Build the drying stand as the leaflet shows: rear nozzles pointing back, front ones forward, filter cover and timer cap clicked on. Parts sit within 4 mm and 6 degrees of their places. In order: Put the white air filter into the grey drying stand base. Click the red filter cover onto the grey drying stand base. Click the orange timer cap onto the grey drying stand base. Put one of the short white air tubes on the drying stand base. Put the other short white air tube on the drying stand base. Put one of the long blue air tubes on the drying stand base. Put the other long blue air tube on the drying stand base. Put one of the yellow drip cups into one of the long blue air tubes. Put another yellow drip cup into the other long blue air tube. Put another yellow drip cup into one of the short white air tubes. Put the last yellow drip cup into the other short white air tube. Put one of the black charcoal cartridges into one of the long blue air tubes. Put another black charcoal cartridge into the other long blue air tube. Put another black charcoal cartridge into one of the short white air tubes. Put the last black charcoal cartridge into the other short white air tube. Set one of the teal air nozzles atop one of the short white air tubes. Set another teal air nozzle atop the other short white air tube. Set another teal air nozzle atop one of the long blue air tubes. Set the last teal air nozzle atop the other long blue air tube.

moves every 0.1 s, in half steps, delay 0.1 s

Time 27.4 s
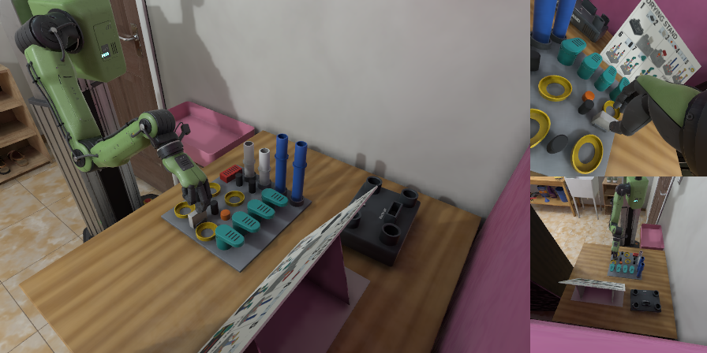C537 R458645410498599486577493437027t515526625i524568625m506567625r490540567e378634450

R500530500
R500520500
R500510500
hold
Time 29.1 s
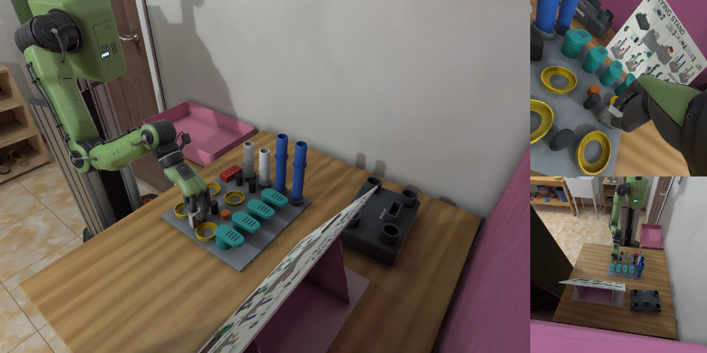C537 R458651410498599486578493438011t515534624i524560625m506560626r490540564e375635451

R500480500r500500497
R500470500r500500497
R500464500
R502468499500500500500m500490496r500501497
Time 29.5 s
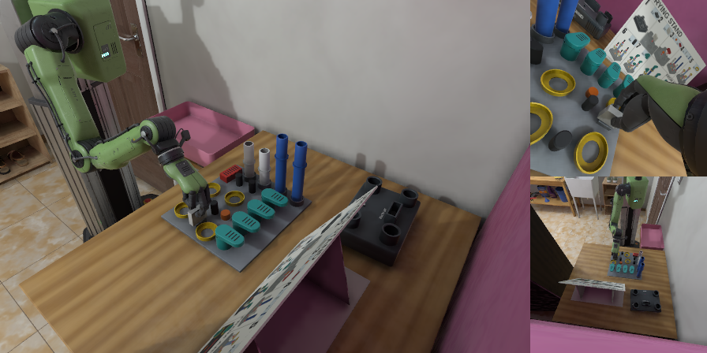C537 R458648410498599486578493438011t515534624i524560625m506560625r490540561e377635451

R500478500
R500488500500500500500
Rr500501498
hold
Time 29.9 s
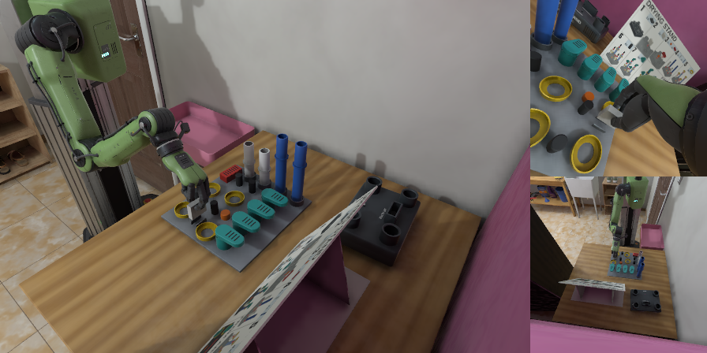C537 R458643410498599485578492438011t515534624i524560625m507560625r490541558e378633450

hold
R500484500500502500500r500501499
R500466498
R500446498498502499500
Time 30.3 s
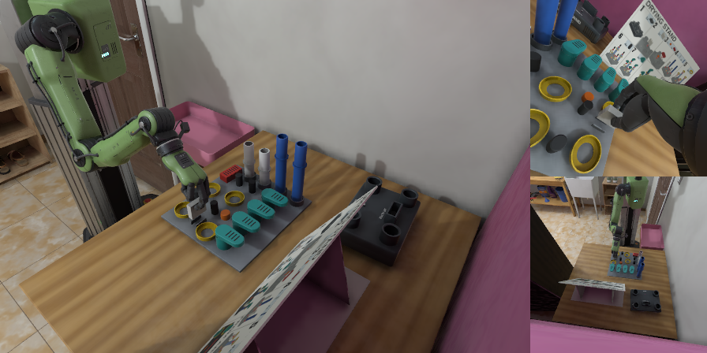C537 R458642410498599485577492437011t515534624i524560625m507560625r490542556e379633450

R499434496497502497500
R499426496494502493500
R499424494494502493500
R497424497492500494500
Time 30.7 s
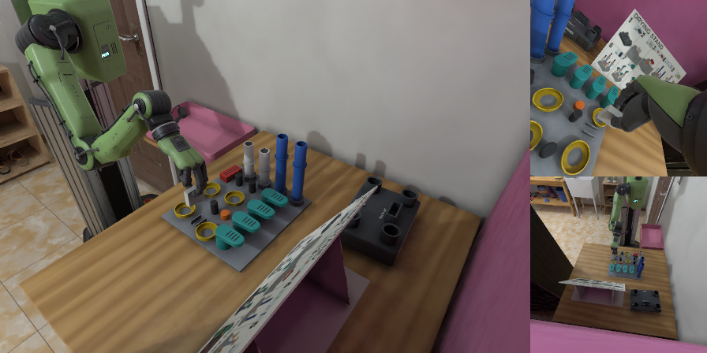C537 R458629409500599483576489436011t515534624i524560625m507560625r490543556e383629447

R499424496490498494500
R498428499488494495500
R498430499488494495500
R498432499488494495500
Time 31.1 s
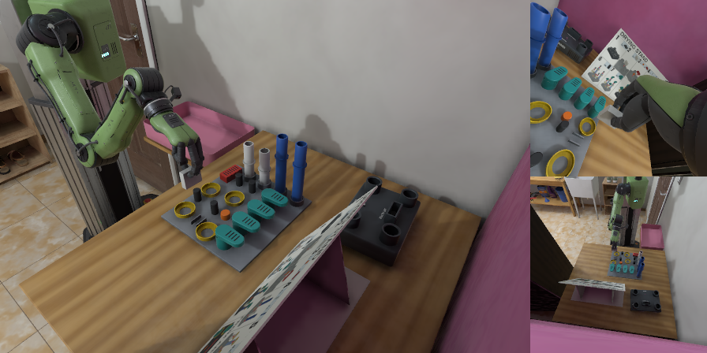C537 R458614408505597477577481439011t515534624i524560625m507560625r490543556e387624443

R496432499486494495500
R496432499486492495500
R498432499486492495500
R498432499486494493500
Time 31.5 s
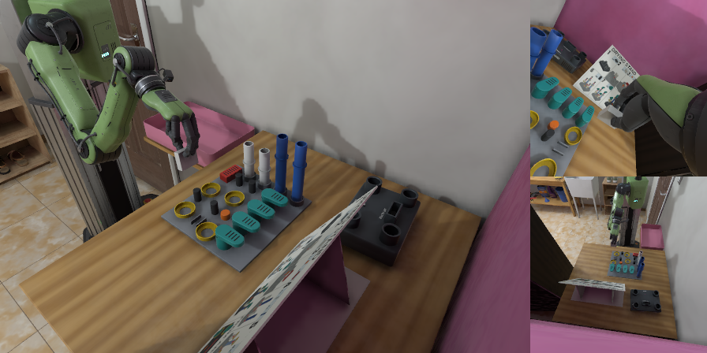C537 R457600408510594468579473444011t515534624i524560625m507560625r490543556e391619441

R498432499487496491500
R495432497487498491500
R495436497489498490500
R495444497491500490500
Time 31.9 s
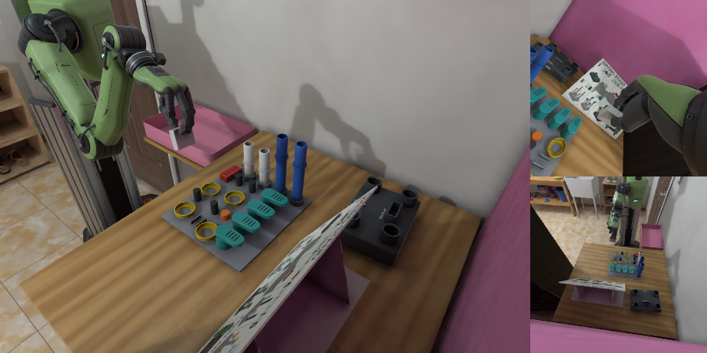C537 R457585407517590460579464450011t515534624i524560625m507560625r490543556e394614438

R495454497494500491500
R496466499494500493500
R498476500
R500488500
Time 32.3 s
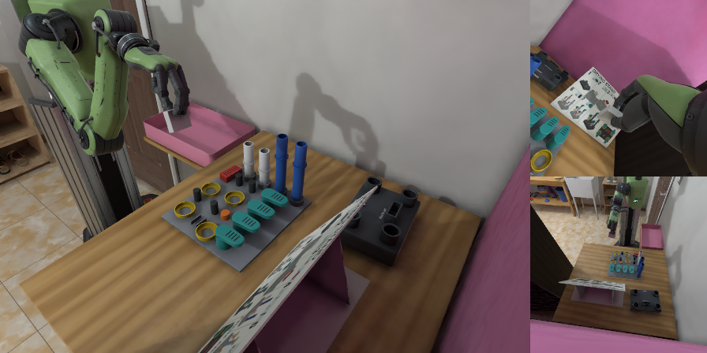C537 R456575406522587456576456452011t515534624i524560625m507560625r490543556e396610436

R500496500
hold
hold
B500500497
B500500488
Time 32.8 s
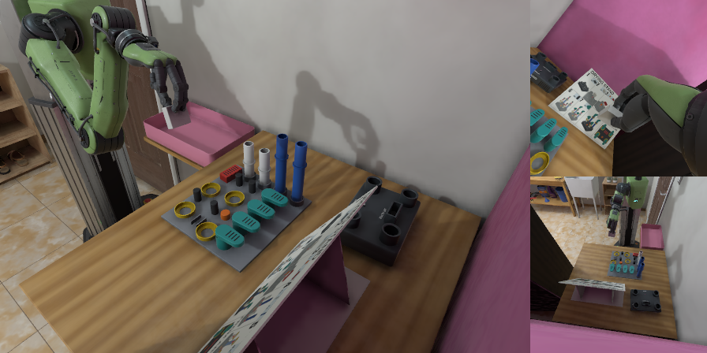C537 R456574406522587455576456453011t515534624i524560625m507560625r490543556e397609436

B500500473
R498500499 B500500458
B500500445
R497500499499500498500 B500500435
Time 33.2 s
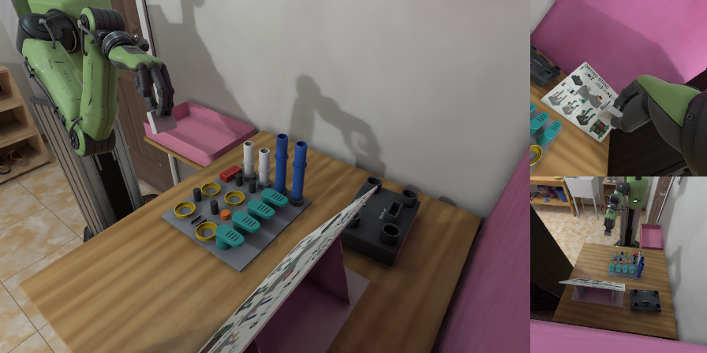C537 R447574399519587454573456448011t515534624i524560625m507560625r490543556e390609433

B500500428
R498498501 B500500424
B500500422
B500500423
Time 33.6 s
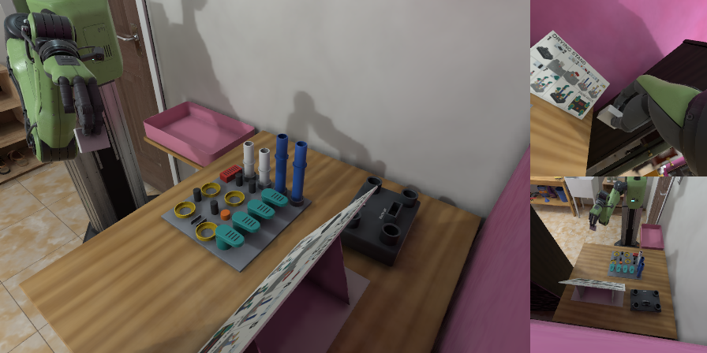C537 R418574382510586450561455434011t515534624i524560625m507560625r490543556e369609426

B500500427
R500500500 B500500434
B500500444
B500500456
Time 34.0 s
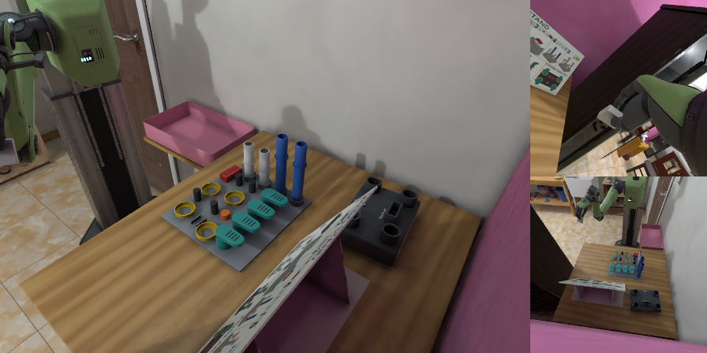C537 R384574370500586449546455423011t515534624i524560625m507560625r490543556e345609423

B500500469
R503500500 B500500483
R504500501 B501500498
B503500511
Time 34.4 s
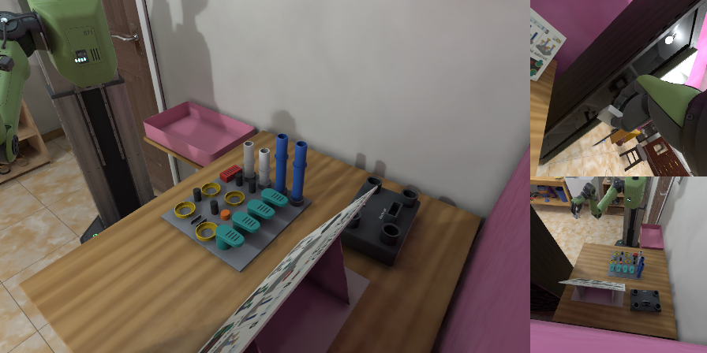C537 R368574367495586450538455419011t515534624i524560625m507560625r490543556e334609424

B507500523
B510500534
R504502499 B513501544
B516501553
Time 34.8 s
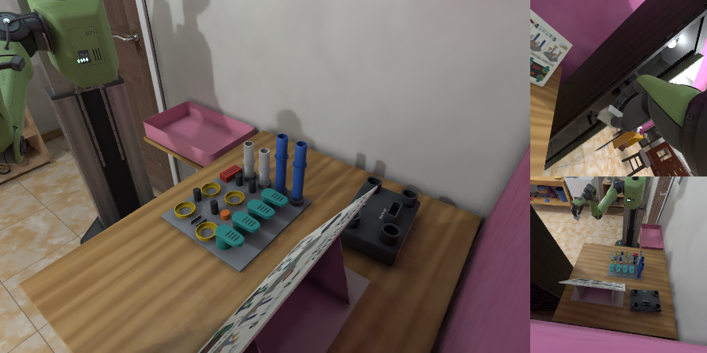C537 R378574367498586449542455421011t515534624i524560625m507560625r490543556e342609422

B519501560
R503500500 B522501567
B523502574
B525502580
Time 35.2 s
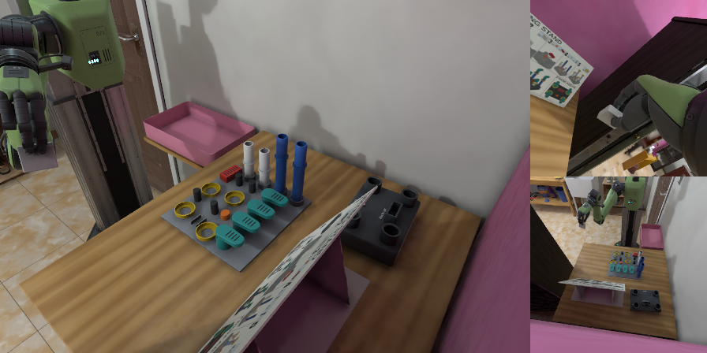C537 R411574369506586450555455430011t515534624i524560625m507560625r490543556e366609417

R504498502500500500500 B526502582
Rt503519493i498490496 B526502583
B526502584
B526502583
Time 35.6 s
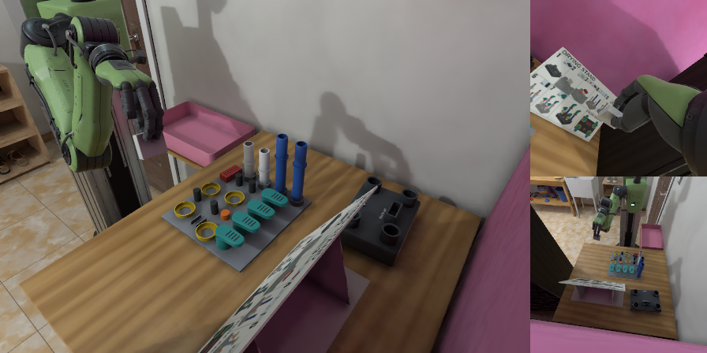C537 R456574381518586453570455444011t515534624i524560625m507560625r490543556e400609418

B526502580
B524502576
B522502571
B520502564
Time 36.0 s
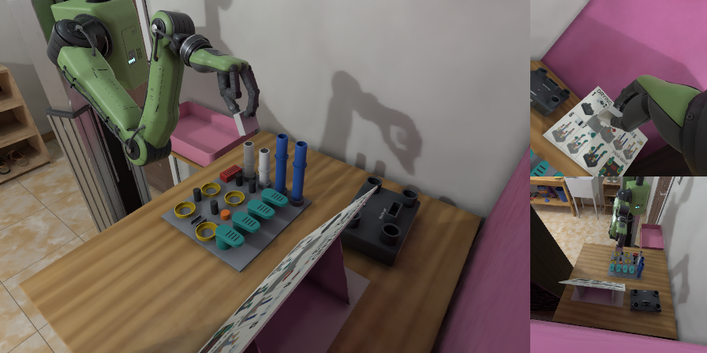C537 R496574403528586458581455462011t516534624i524560625m507560625r490543556e434609426

B518501556
R498500500 B515501546
B512501537
B508501528
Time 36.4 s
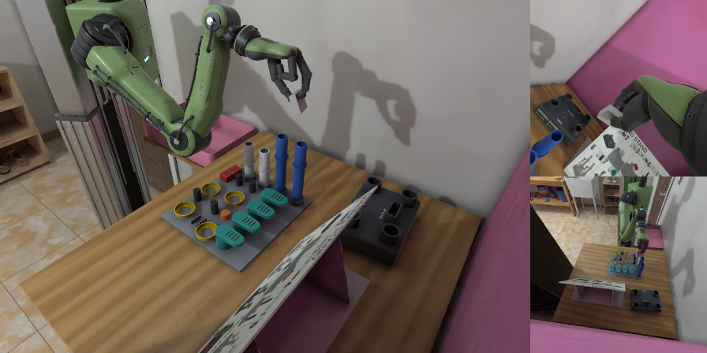C537 R521574425535586463586455476011t516534624i524560625m507560625r490543556e455609437

R496498500 B505501517
R496498498
R496498498500500500500 B500501502
B500501502
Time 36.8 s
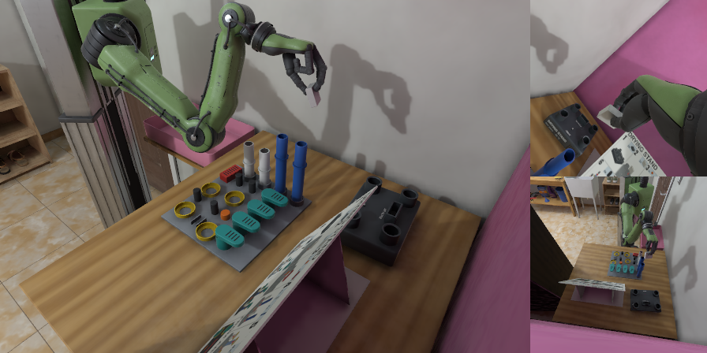C537 R528574432537586465587455481011t516534624i524560625m507560625r490543556e462609441

B501501505
B502501507
B503501509
B504501510
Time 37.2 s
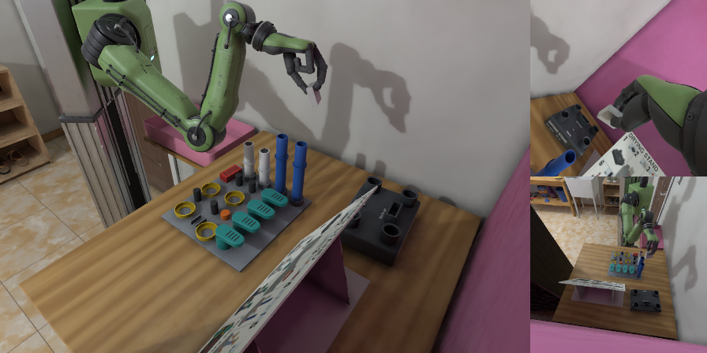C537 R529574434537586466587455481011t516534624i524560625m507560625r490543556e463609441

B504501511
Rt501519493i498491497m499491496 B504501512
B504501513
B504501515
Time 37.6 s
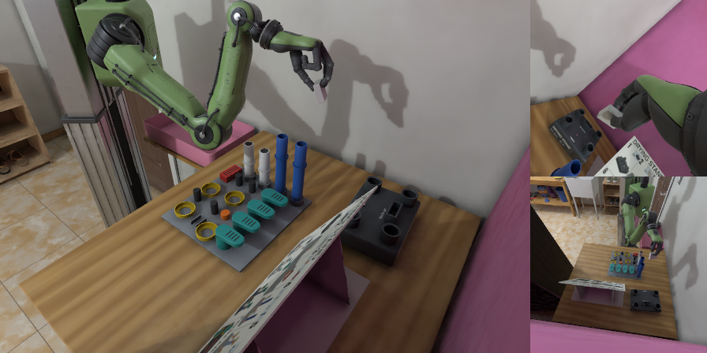C537 R533574438538586467588455484011t516534624i524560625m507560625r490543556e467609444

B505501515
B505501517
B506501517
B505501517
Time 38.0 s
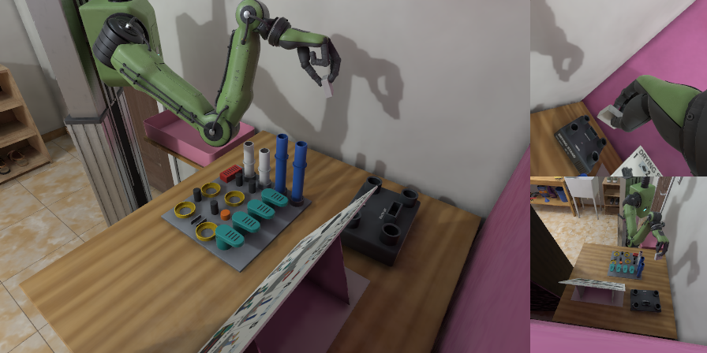C537 R539574446539586469589455488011t515534624i523560625m506560625r490543556e473609448

B506501517
R500500500 B505501518
B506501518
B505501518
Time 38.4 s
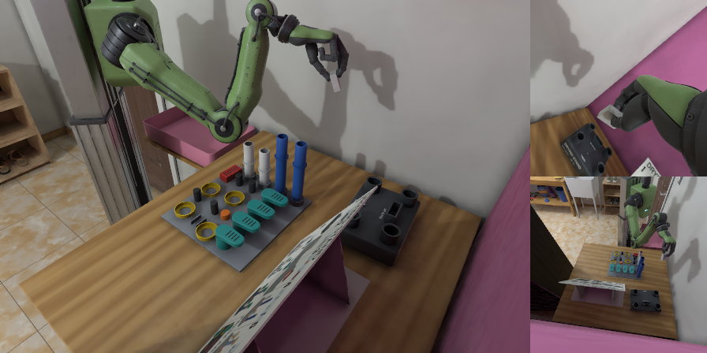C537 R545574454541586471589455493011t515534624i523560625m506560625r490543556e478609453

B506501518
B505501517
B505501516
B505501515
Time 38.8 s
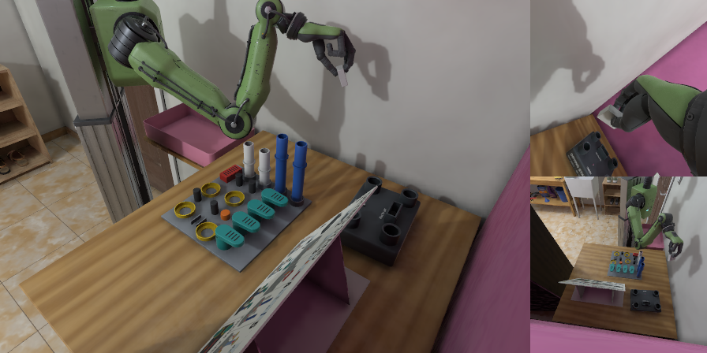C537 R550574463543586473589455498011t515534624i523560625m506560625r490543556e484609458

B505501515
B504501513
B503501512
B503501511
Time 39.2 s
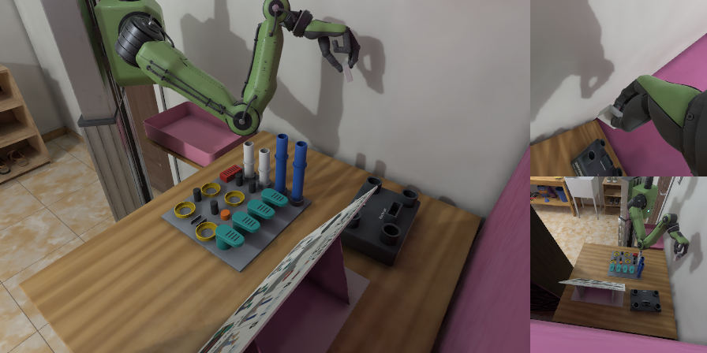C537 R554574470544586475589455501011t515534624i523560625m506560625r490543556e488609463

B503501510
B502501508
B502501506
B501501505
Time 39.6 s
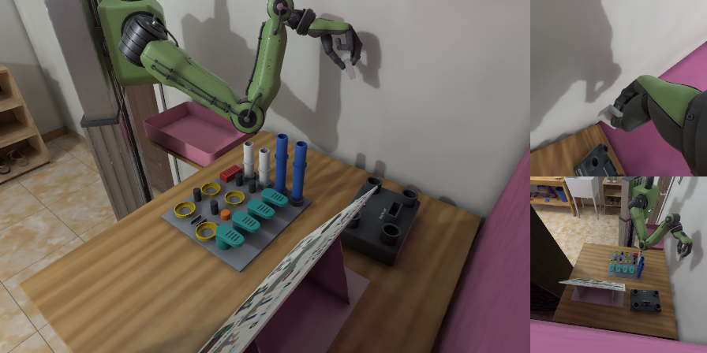C537 R557574474544586476589455504011t515534624i523560625m506560625r490543556e491609466

hold
hold
Rt500518494 B500501503
B501501504
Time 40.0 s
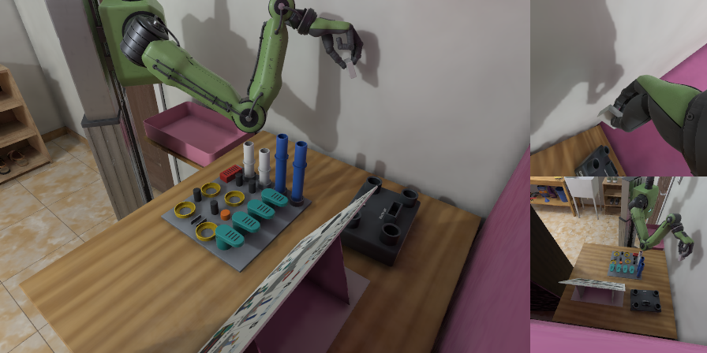C537 R557574476544586476589455504011t515534624i523560625m506560625r490543556e492609466

B502501506
B502501506
B502501506
B502501507
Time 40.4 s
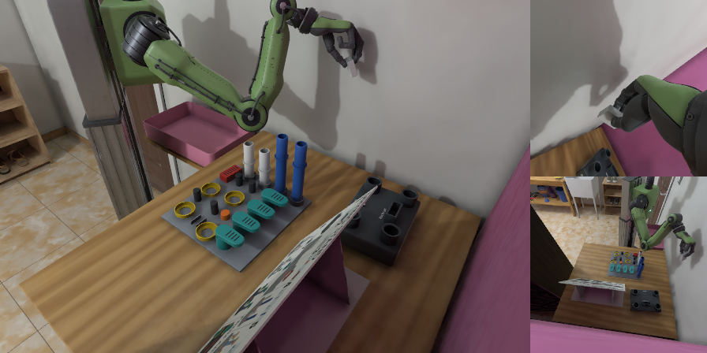C537 R558574478545586477589455506011t515534624i523560625m506560625r490543556e493609468

B502501508
B502501508
B502501508
B502501507
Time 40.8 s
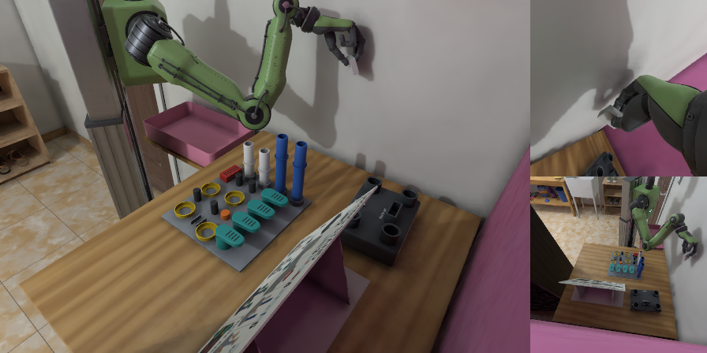C537 R560574482545586478589455508011t515534624i523560625m506560625r490543556e495609471

B502501506
B501501505
hold
B500501502
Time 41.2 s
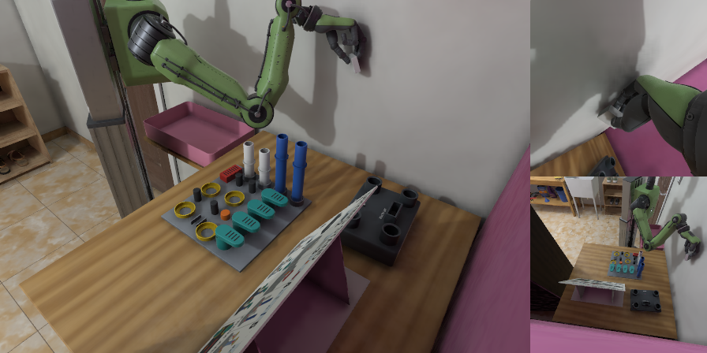C537 R562574486546586479589455509011t515534624i523560625m506560625r490543556e497609473

hold
hold
hold
B500500500
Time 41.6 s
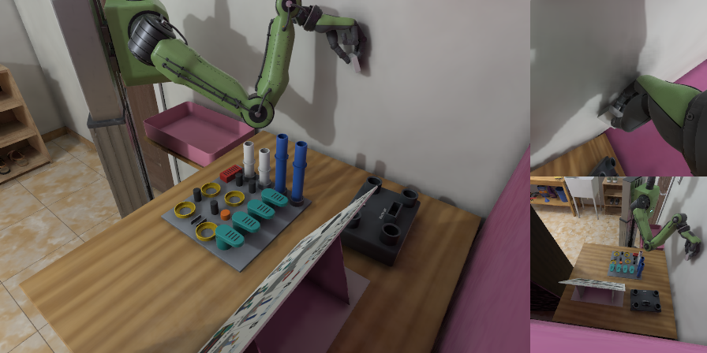C537 R562574486546586479589455510011t514534625i523559625m506560625r490543556e497609473

Rt502519493
hold
hold
hold
hold
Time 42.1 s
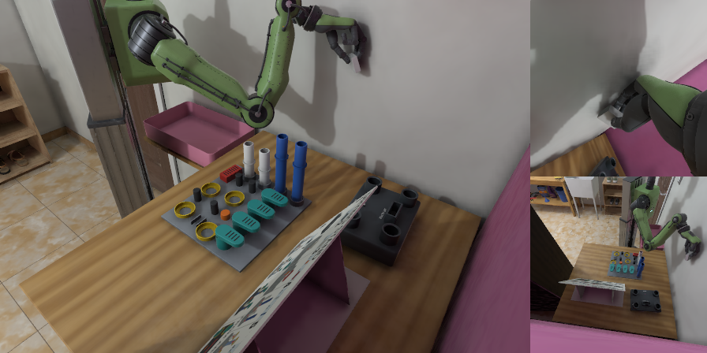C537 R562574486546586479589455509011t514534624i523559625m506560625r490543556e497609473

hold
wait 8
R507508488498504504500
R516518474498508510500
R523532453497514516500
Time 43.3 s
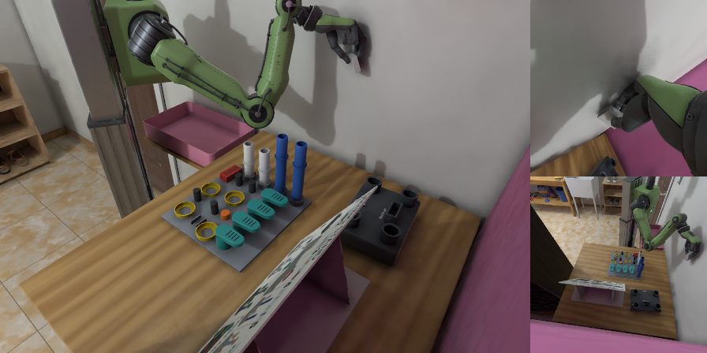C537 R562574485545587479589456509011t514534624i523560625m506560625r490543556e497609473

R527540438496518518500
R528544427496520520500
R526542422497522523500
R524542421498522523500
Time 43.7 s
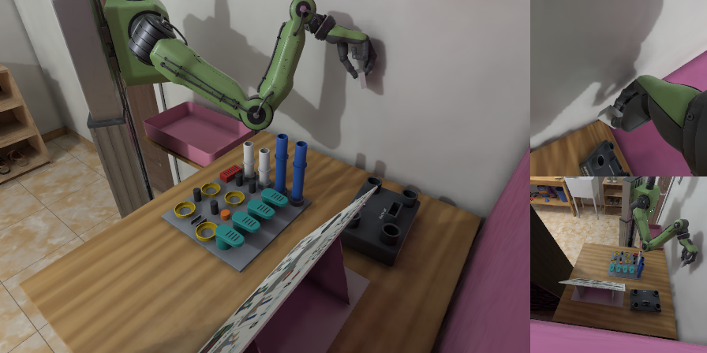C537 R567582474531591472595467499011t514534624i523560625m506560625r490543556e497607466

R521542422499522522500
R518542423500520520500
R518540423502522521500
R518540425505522519500
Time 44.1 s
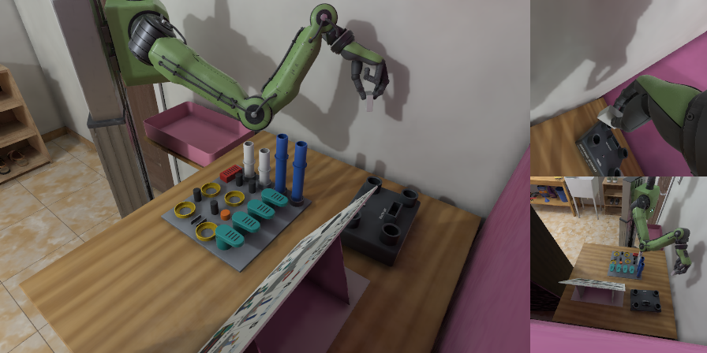C537 R571591458512594469597483484011t514534624i523560625m506560625r490543556e497604459

R517540427505520518500
R518542429506520516500
R520542430507520514500
R521542428507520510500
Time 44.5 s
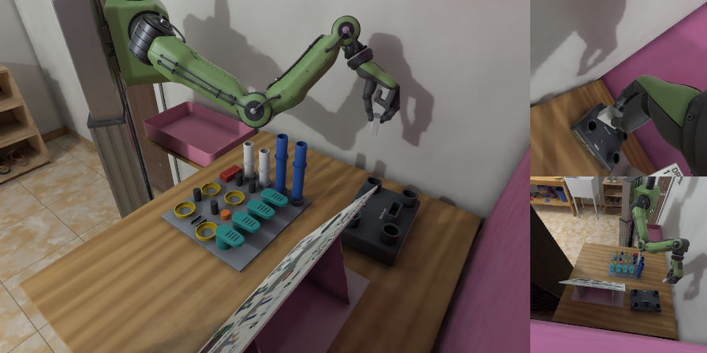C537 R574600442494596472595497469011t514534624i523560625m506560625r490543556e497599455

R521544428507520505500
R522544429506520501500
R522544429506518496500
R521542428505518493500
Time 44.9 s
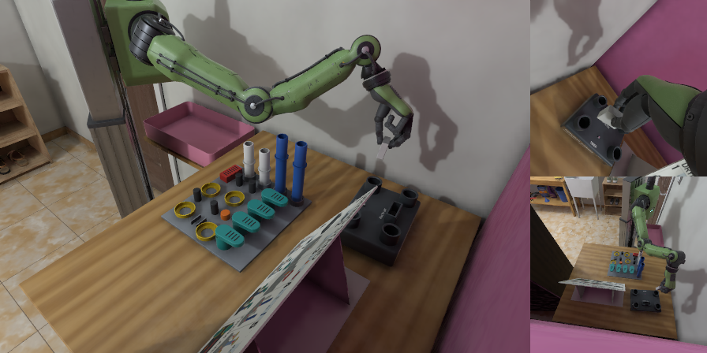C537 R579609428485597479590504456011t514534624i523560625m506560625r490543556e498594452

R519542427503518488500
R516542428502518486500
R513544436499514487500
R507542449499510488500t503519493i500492497
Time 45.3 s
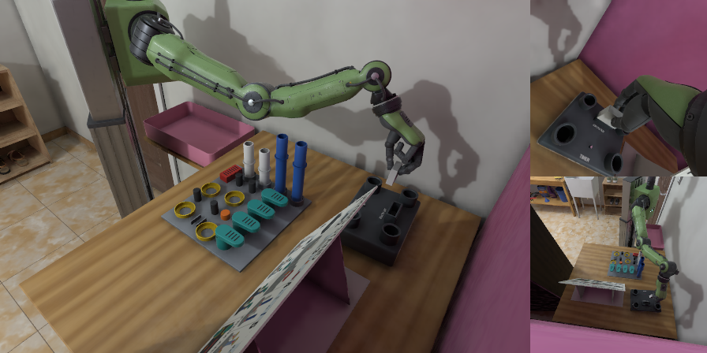C537 R583618413489598484583501445011t514534624i523560625m506560625r490543556e498590448

R504540465498508490500
R503534479
R501526492499502497500
R499514497
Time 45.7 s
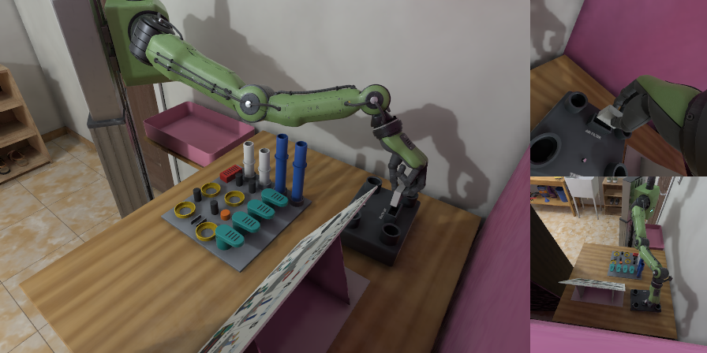C537 R584626405494599484580495440011t515534624i525560625m506560625r490543556e497591446

hold
hold
hold
R501496503
R503492503
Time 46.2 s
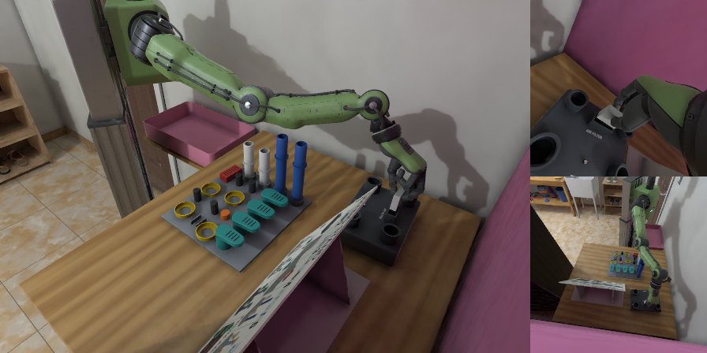C537 R584628404494599484580495440011t515534624i525560625m506560625r490543556e496592446

R504486506501500498500
R505484509503500499500
R506484511503500499500
R506486511503500499500
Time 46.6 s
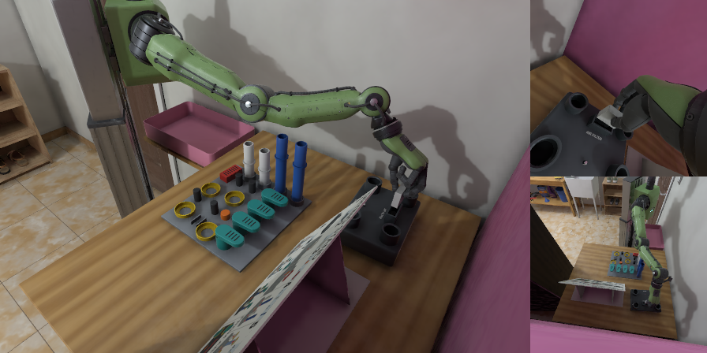C537 R585626405495599485580495440011t515534624i525560625m506560625r490543556e497591447

R507488510503498499500
R507490510
R506494511503498499500
R505496513
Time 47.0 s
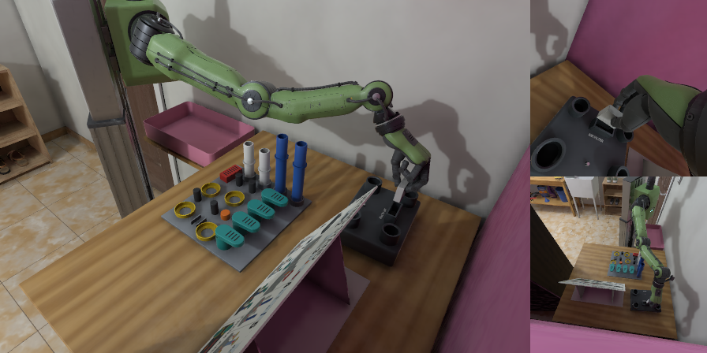C537 R586624407496599486580495440011t515534624i525560625m506560625r490543556e498589447

R506498511503498499500
R506498511
R506498511502498501500
R504500511502498501500
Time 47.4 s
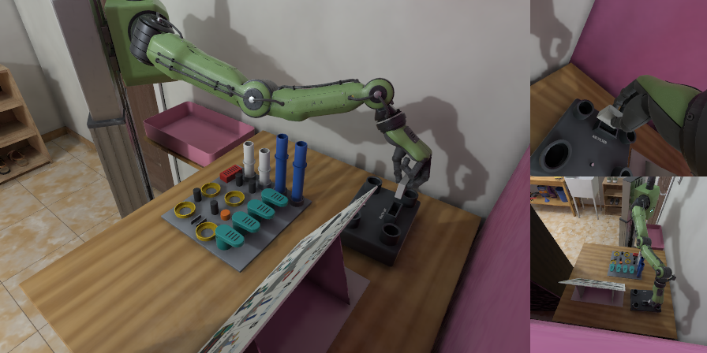C537 R587623410496599488581496441011t515534624i525560625m506560625r490543556e499588449

R505502509502498501500
R505500509
R505498509500498500500
R503498508500498500500
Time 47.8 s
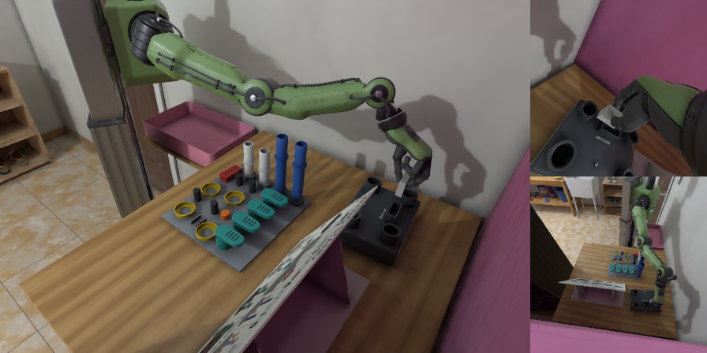C537 R588623412496599489582497442011t515534624i525560625m506560625r490543556e500587450

R502498505
R503500503
hold
hold
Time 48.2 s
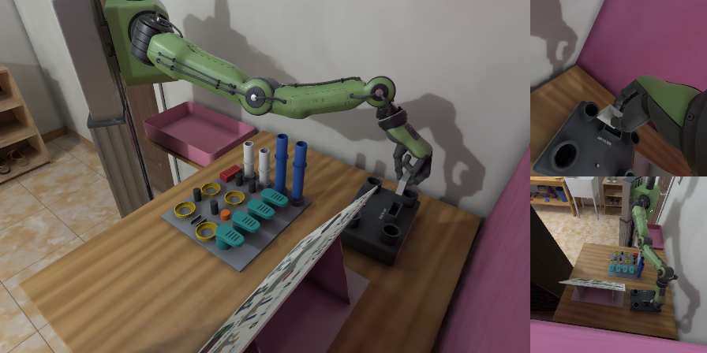C537 R589623413496599489582497443011t515534624i525560625m506560625r490543556e500587450

hold
B500500495
B500500482
B500500467
R498498495 B500500462
